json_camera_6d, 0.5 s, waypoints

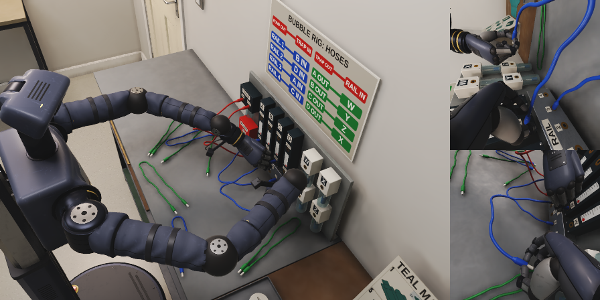R 142 202 1282, -14 86 49, -9 -50 86, 0, tips 18 36 106, 19 56 108, 7 45 62, -10 43 56, -22 41 51. L 148 45 1411, 66 25 71, -43 -64 63, 13, tips 15 -28 124, 15 -67 125, 7 -44 70, -10 -40 63, -21 -39 59. Base. Camera 1157, 0 -71 -71
{"right": {"position": [0.142, 0.202, 1.282], "rotation": [-0.987, -0.074, -0.144, -0.088, -0.501, 0.861], "gripper": 0.000, "thumb": [0.018, 0.036, 0.106], "index": [0.019, 0.056, 0.108], "middle": [0.007, 0.045, 0.062], "ring": [-0.010, 0.043, 0.056], "little": [-0.022, 0.041, 0.051]}, "left": {"position": [0.148, 0.045, 1.411], "rotation": [-0.615, 0.723, 0.315, -0.430, -0.642, 0.635], "gripper": 0.013, "thumb": [0.015, -0.028, 0.124], "index": [0.015, -0.067, 0.125], "middle": [0.007, -0.044, 0.070], "ring": [-0.010, -0.040, 0.063], "little": [-0.021, -0.039, 0.059]}, "base": [0.000, 0.000, 0.000]}

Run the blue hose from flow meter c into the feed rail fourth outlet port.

{"right": {"position": [0.142, 0.202, 1.282], "rotation": [-0.987, -0.074, -0.145, -0.089, -0.501, 0.861], "gripper": 0.000, "thumb": [0.019, 0.050, 0.098], "index": [0.022, 0.041, 0.098], "middle": [0.007, 0.045, 0.062], "ring": [-0.011, 0.042, 0.056], "little": [-0.021, 0.041, 0.052]}, "left": {"position": [0.072, 0.032, 1.346], "rotation": [-0.615, 0.723, 0.315, -0.429, -0.642, 0.635], "gripper": 0.012, "thumb": [0.015, -0.028, 0.124], "index": [0.015, -0.065, 0.125], "middle": [0.007, -0.044, 0.075], "ring": [-0.010, -0.041, 0.066], "little": [-0.021, -0.039, 0.060]}, "base": [0.000, 0.000, 0.000]}
